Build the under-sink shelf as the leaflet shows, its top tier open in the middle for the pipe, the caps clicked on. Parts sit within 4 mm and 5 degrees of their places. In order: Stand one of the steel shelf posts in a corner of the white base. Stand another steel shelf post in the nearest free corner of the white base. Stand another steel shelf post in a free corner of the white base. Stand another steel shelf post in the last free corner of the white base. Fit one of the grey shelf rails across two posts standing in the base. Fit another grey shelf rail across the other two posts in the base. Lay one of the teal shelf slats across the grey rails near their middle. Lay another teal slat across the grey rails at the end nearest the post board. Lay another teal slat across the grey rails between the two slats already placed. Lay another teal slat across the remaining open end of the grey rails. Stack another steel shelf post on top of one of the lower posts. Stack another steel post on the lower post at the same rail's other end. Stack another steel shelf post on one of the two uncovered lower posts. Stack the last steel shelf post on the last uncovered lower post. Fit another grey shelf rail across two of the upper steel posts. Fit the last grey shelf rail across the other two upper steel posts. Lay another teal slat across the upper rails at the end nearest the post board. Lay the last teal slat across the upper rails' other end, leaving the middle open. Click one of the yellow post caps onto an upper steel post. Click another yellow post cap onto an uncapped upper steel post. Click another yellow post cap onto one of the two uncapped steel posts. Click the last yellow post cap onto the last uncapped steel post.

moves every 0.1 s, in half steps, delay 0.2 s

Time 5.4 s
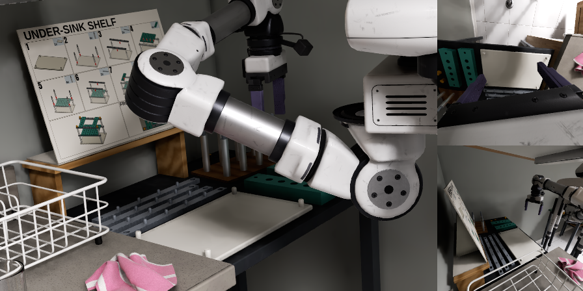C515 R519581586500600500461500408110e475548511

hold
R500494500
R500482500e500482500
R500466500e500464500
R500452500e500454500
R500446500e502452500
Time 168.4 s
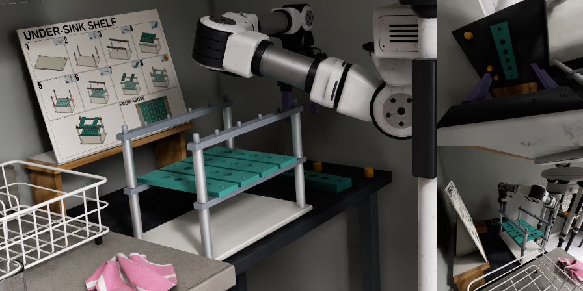C515 R543598663499600500429500430083e498542585

hold
R500500498
R500504500
R502518502500502500500e504494504
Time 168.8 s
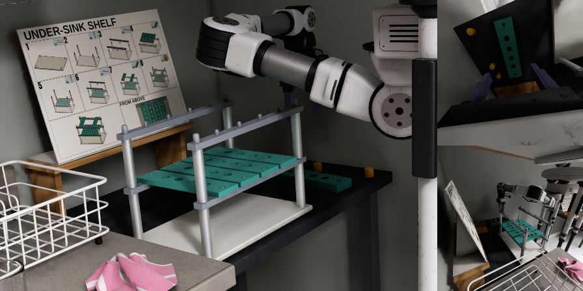C515 R544599666499600501429500430083e499543587

R507546505e509488509
R509576507e514486515
R507596505e516484516
R500600500e516484516
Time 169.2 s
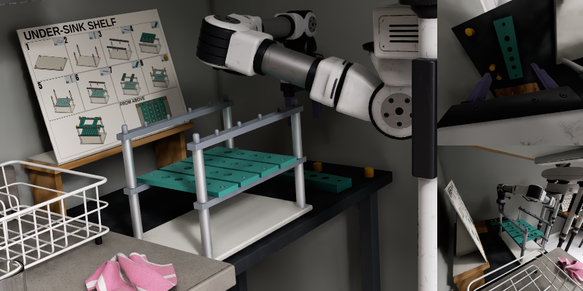C515 R545604667499600501428500430083e499541588

R493590495e516484514
R491568493e513488513
R493540495e507492505
Re502496502
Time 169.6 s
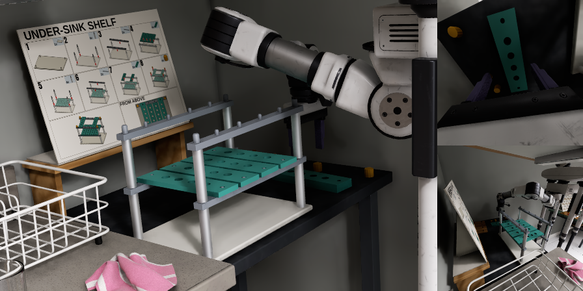C515 R545624667499600501428500430083e503538591

R500502498
hold
hold
R500500500500498500487
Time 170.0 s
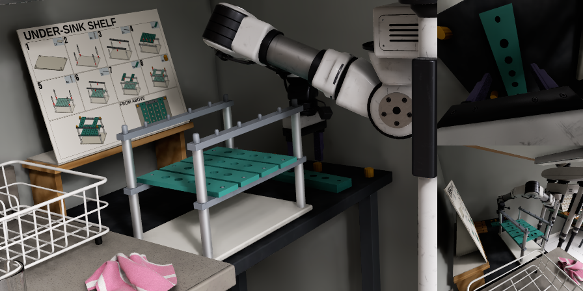C515 R544629666499600501428500430083e504537592

hold
hold
hold
hold
hold
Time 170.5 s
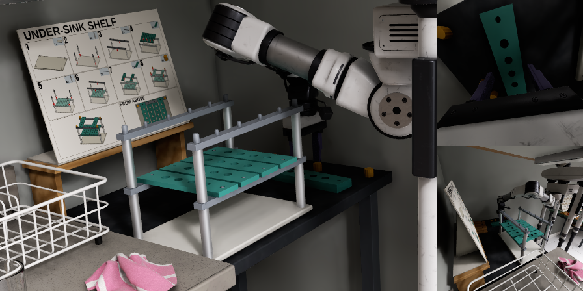C515 R544629666499600501429500430070e504537592

R500502502
R500516502
R500536500500502500500
R500542500e493530509
R500526500
hold
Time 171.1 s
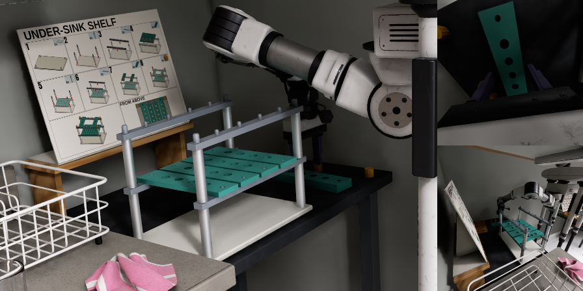C515 R544633667499600501428500430070e503539593

hold
R500500498500500500460
R500500500500500500460
R500500500500500500460
hold
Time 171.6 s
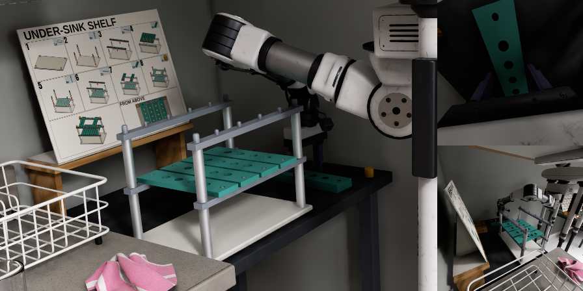C515 R544636666499600501428500430070e503542594

R500500500500500500460
R500500500500500500490
R500498500500500500490
R500492500500500500490e496504496
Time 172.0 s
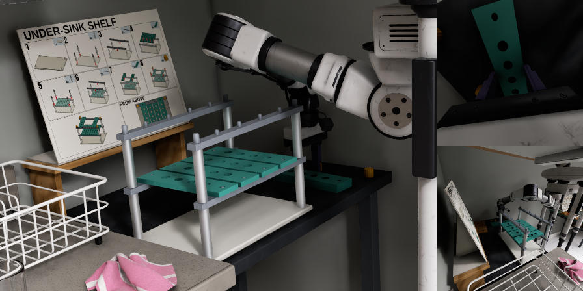C515 R544636666499600501428500430057e503542594

R500482500e491510493
R500452500e488504483
R500416502e485502475
R500394502e485502475
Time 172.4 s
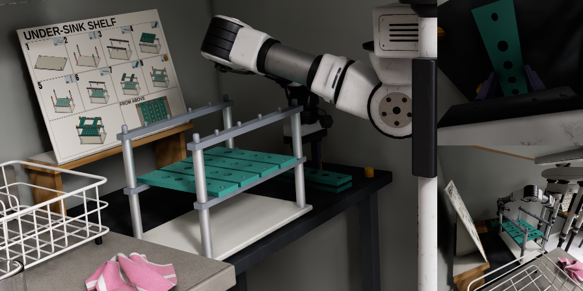C515 R544633666499600501428500430057e502543593

R498390500e490498481
R498390500e497492488
R498390500e499492492
R493390495
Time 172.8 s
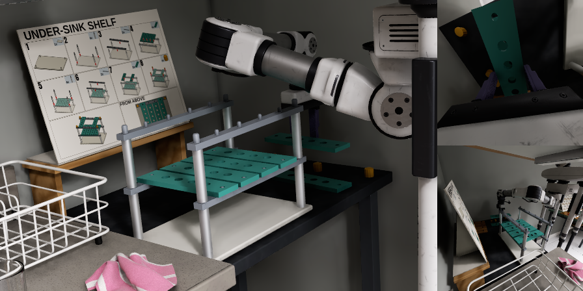C515 R544611666499600501428500430057e499543588

R486394485500498500500e500476480
R473402469e489490469
R461414452500498500500e483490452
R447434435498496500500
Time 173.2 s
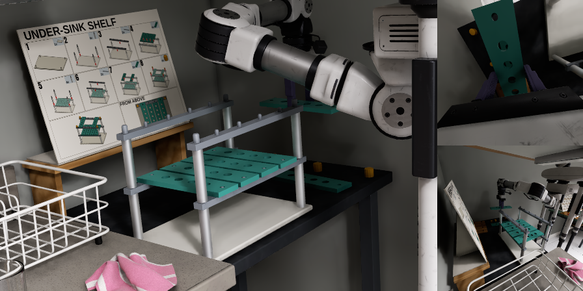C515 R542588664500600501429501430057e499539585

R440450424498494500500
R435464418
R435474416500496500500
R433478417500494500500e489492399
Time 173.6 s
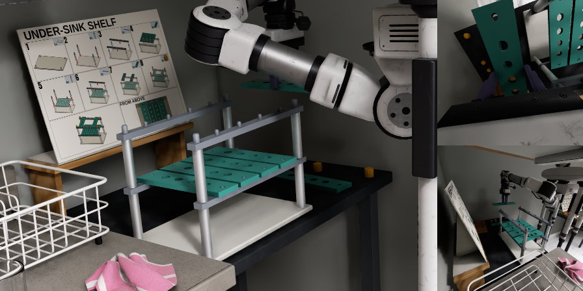C515 R531575650499600501431500428057e495537571

R433480415498494500500e497488398
R433484415498496500500
R435492416500496500500
R449512437
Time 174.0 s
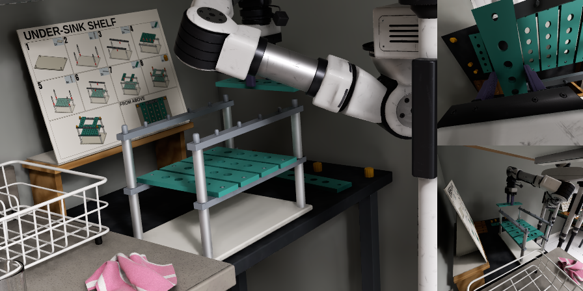C515 R516570631499600501433500426057e492536550

R470528461498498500500
R486526483
R493514495
hold
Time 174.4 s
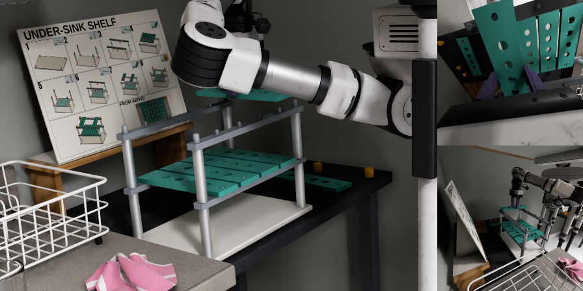C515 R507573620499600500435500424057e491540534

R500500500
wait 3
R502502500
R502506498
R500510498500498500500
R500512498
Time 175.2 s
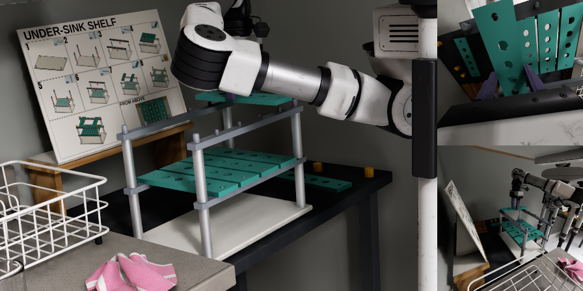C515 R507574619499600500435500424057e491541534

R500512500
R500512500
R500510500
R500510500
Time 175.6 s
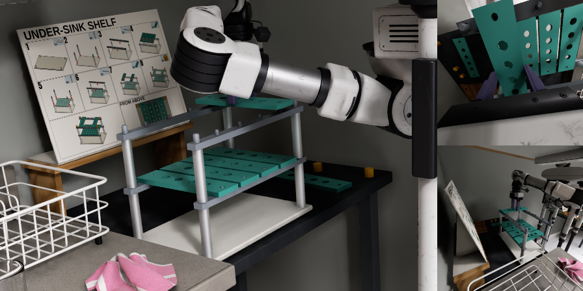C515 R507577619499600500435500424057e491542533

R500510500
hold
hold
R500500500500500500514
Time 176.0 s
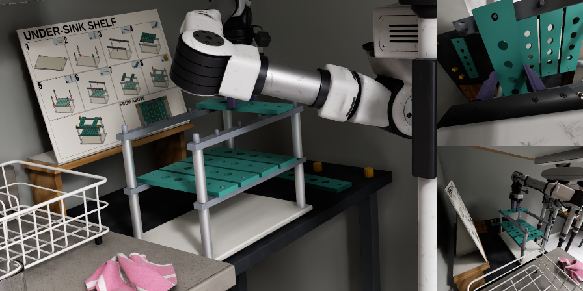C515 R507579619499600500435500424057e490544533

hold
hold
hold
hold
R500496500
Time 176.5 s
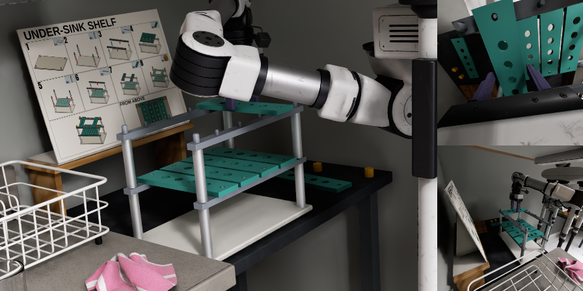C515 R507579619499600500435500424071e490544533

R500488500
R514474517
R530462539500502500500
R546474559500504500500
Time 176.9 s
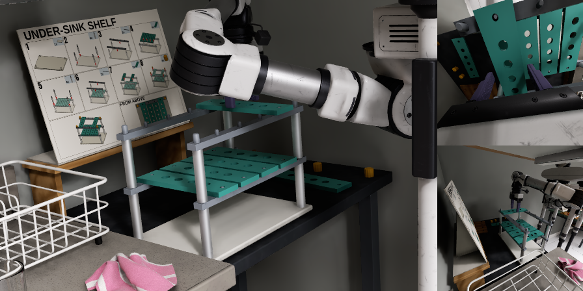C515 R507577619499600500436500424071e491543533

R558498574500506500500e504474580
R565518580
R565524580500504500500
R565524580500504500500
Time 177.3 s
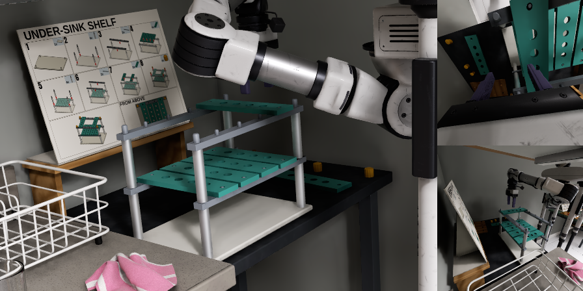C515 R517574633499600500433500426071e491538546

R565524582502506500500
R565528580502506500500
R562530578
R556544571500504500500
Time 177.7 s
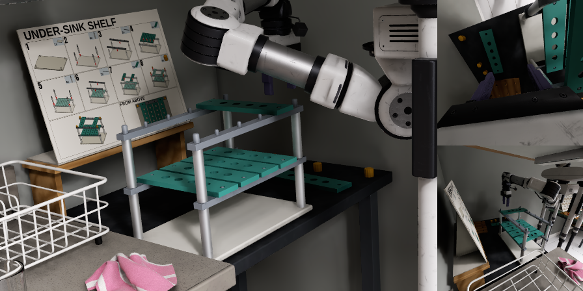C515 R531579650499600500431500428071e494536566

R549560561
R535566543502504500500
R518560522
R507540505
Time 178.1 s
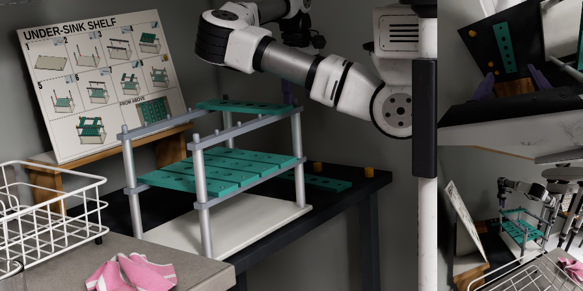C515 R543590664499600500429499430071e499539584

hold
R500502500
hold
hold
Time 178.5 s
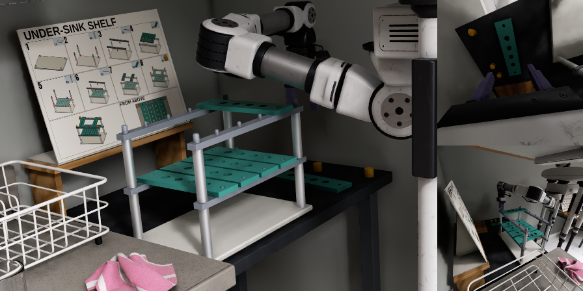C515 R544597666499600501428500430071e499543587

R500506500e502494500
R504526504e504492504
R509554509e509490509
R509584511e512490515
R507602505e516484516
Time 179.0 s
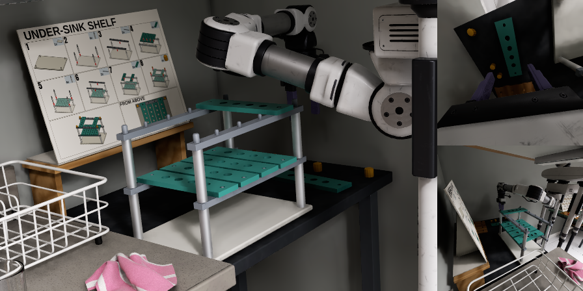C515 R545600666499600501428500430071e499542588

R502608500e516484516
R493600495e516488516
R489580493e511490511
R491554491e507492505
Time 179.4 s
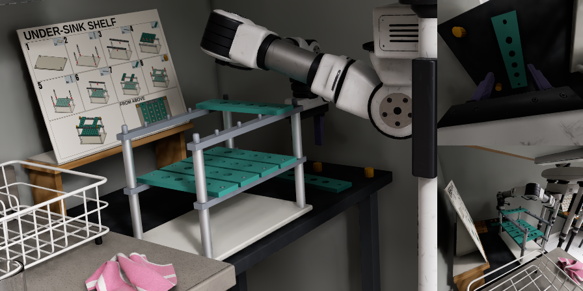C515 R546622668499600501428500430071e502540591

R495524494e504494504
R498506498e502498502
hold
R500500500
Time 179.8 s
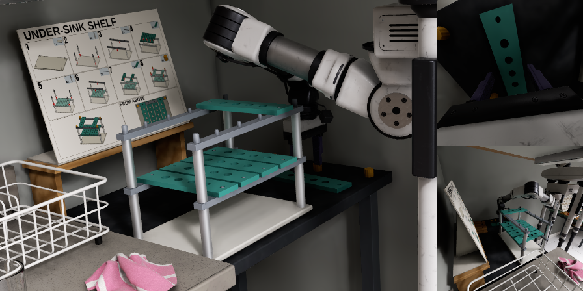C515 R544632666499600501428500430071e504538593

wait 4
R500502500
R500516500
R500536500
R500542500
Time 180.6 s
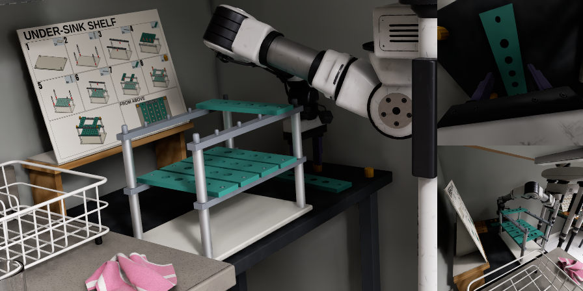C515 R544632666499600501428500430071e504538593

R500526500e494522505
R502508500
hold
hold
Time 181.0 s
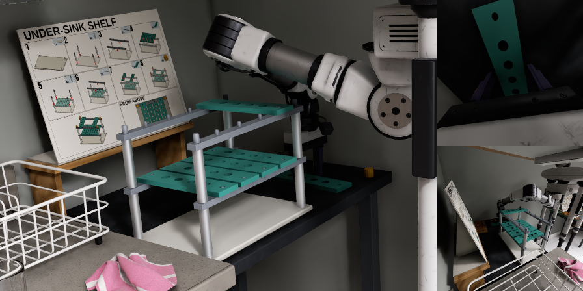C515 R544639666499600501428500430071e503543595

R500500500500500498460
R500500500500500498460
R500500500500500500460
R500500500
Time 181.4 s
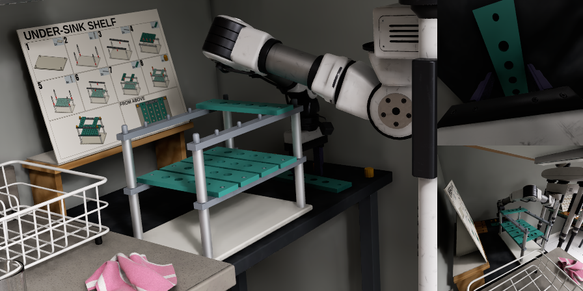C515 R544639666500600501428501430071e503543594

R500500500500500500460
R500500500500500500490
R500500500500500500490
R500494500500500500490
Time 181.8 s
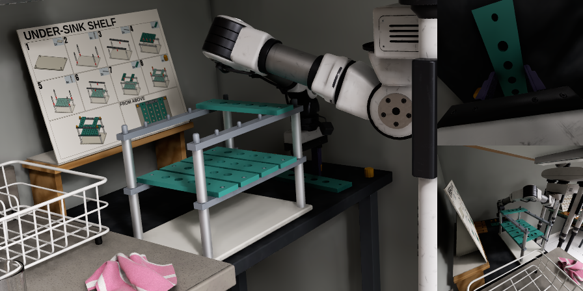C515 R544639666500600501428500430057e503543594

R500482500e493506493
R500450500e486506481
R498418500e483506476
R498398502e489490475
R498394502e492492481
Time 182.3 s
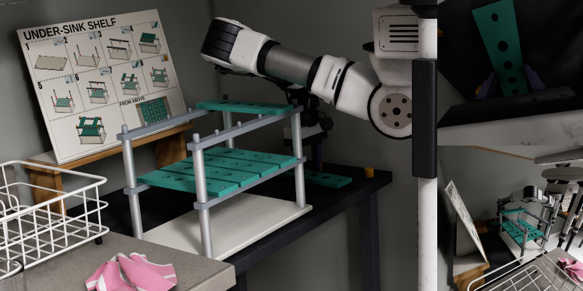C515 R544634666500600501428500430057e501544593

R500392502e496486484
R500392500e497496490
R498392500e501488494
R498394498e504486496
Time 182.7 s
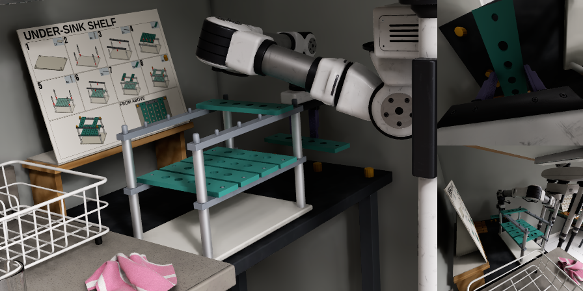C515 R544612666500600501428501430057e499542588

R491394493e501488494
R484398482500498502500e500480484
R468410463
R454426447500498500500
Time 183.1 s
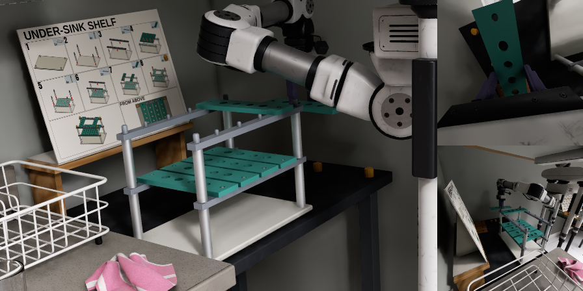C515 R543588666500600501428501430057e499540586

R443452432
R436474422498498500500
R433488417498496500500
R433494415e478508402
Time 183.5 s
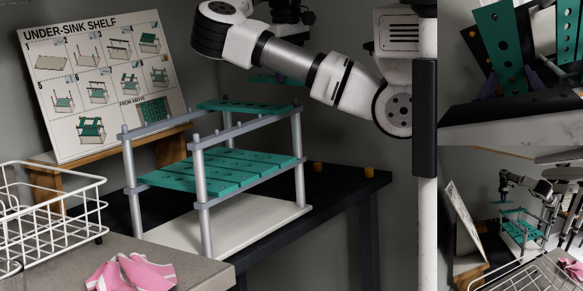C515 R534573655500600501429501429057e497535574

R431498417500498500500e487500397
R431498417500498500500e493502398
R433498417498496500500
R433500417
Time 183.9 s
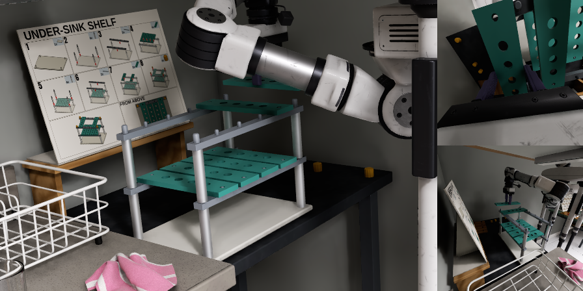C515 R520571637500600501431501428057e492536553

R431500417
R431498417500498500500e514508406
R431498415500496500500e528490405
R431498417e529496412
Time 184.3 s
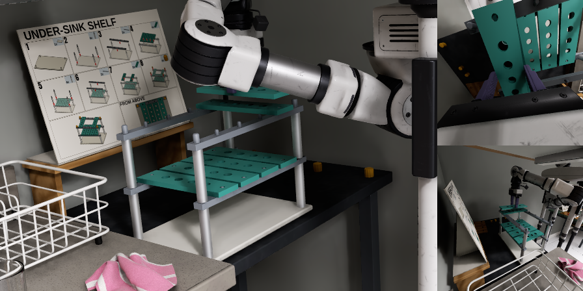C515 R505571619500600501432500427057e491540533

R431498417498498502500e522514425
R431498417498498502500e534496426
R431502417500496500500e539490430
R435504418
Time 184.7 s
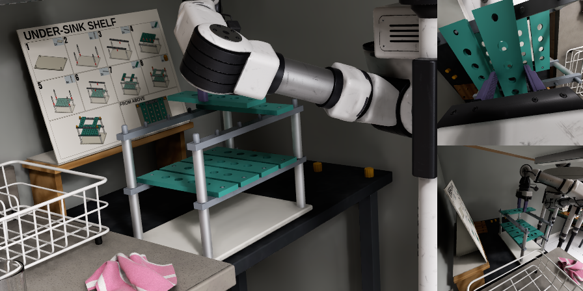C515 R491571601499600501433500426057e497541515

R447512435
R463520456
R482516478498498502500
R493508491
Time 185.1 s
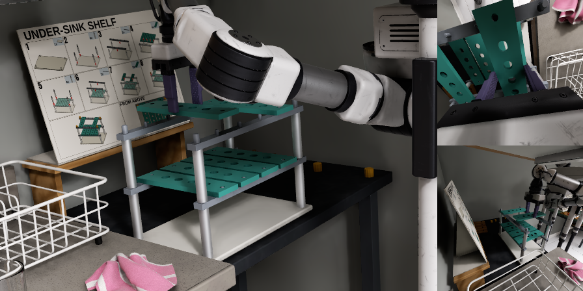C515 R477572584500600501434500424057e503542502

hold
hold
hold
hold
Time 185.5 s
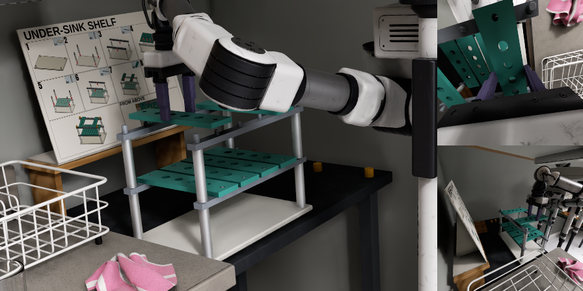C515 R475574581499600500435499424057e504544500

hold
R500502500500500498500
R500506498
R500508498
R500510498
R500512498
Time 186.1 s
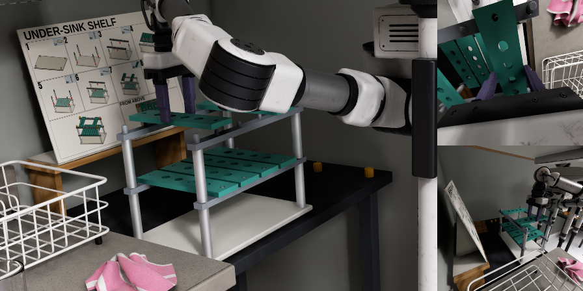C515 R475575581500600500435500424057e504544500

R500512500
R500510500e504498496
R500510500e506490497
R500508500e508488495
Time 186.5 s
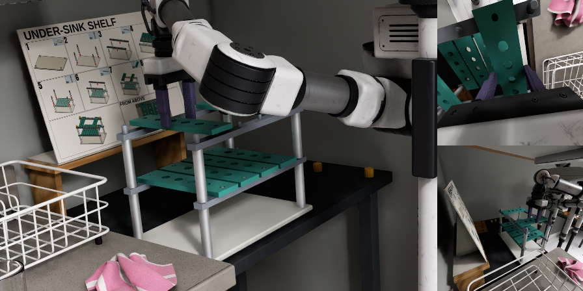C515 R475578581500600500435500424057e504546499

R500506500
hold
hold
R500500500500500500510
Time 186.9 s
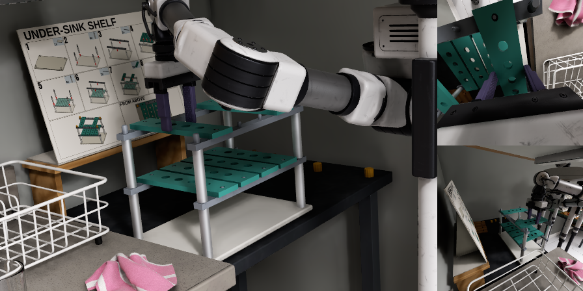C515 R475579581500600500435500424057e505544498

R500500500500500500507
hold
hold
R500498500
R500490500
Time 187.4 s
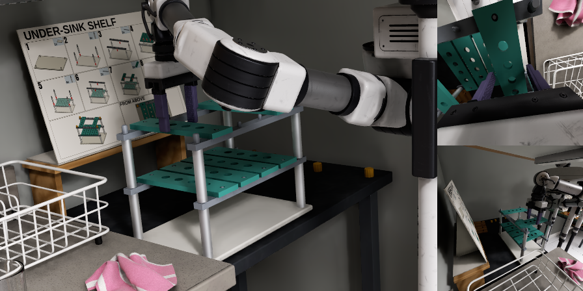C515 R475579581500600500435500424067e505544498

R505474506
R512446519500498500500
R526434537500494500500
R547454563500490500500
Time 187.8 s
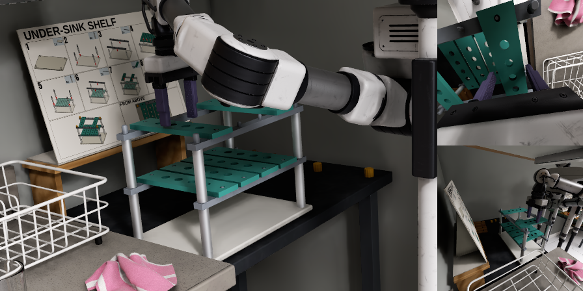C515 R475575582500600500435500424064e505543499

R561484582500488500500e486462556
R564504588500488498500e484466560
R564512588500488498500e485470564
R566516588500488500500e477488571
